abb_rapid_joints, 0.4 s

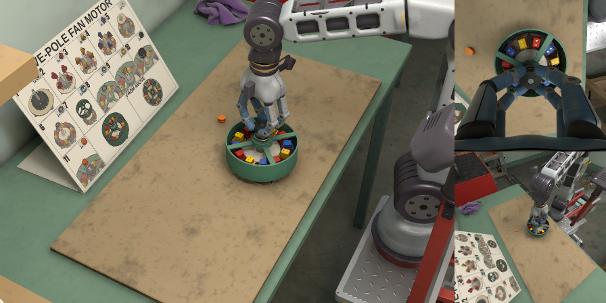R joints -18 -7 110 0 77 -147, 661 110 125, 0 0 -100, -96 27 0, 12, tips 18 -14 146, 18 14 146, -18 15 145, -18 -14 146. Torso joints 138. Base. Camera 240 1013 1005, 35 -63 -70, -88 -48 -1
MoveAbsJ [-17.5,-6.8,110.1,0.0,76.7,-146.8], vmax, fine, tool0;
g_MoveTo 12.1;
Set_thumb [18.4,-13.7,145.7];
Set_index [18.4,14.4,145.5];
Set_middle [-18.4,14.6,145.4];
Set_ring [-18.4,-14.0,145.7];
Set_torso [138.1];
Set_base [0.0,0.0,0.0];

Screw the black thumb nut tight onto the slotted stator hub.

MoveAbsJ [-17.7,-6.8,110.5,-0.2,76.4,-111.0], vmax, fine, tool0;
g_MoveTo 0.0;
Set_thumb [18.2,-4.7,142.0];
Set_index [18.4,0.4,139.9];
Set_middle [-18.4,1.4,140.0];
Set_ring [-18.4,-0.4,140.0];
Set_base [0.1,-0.2,0.0];
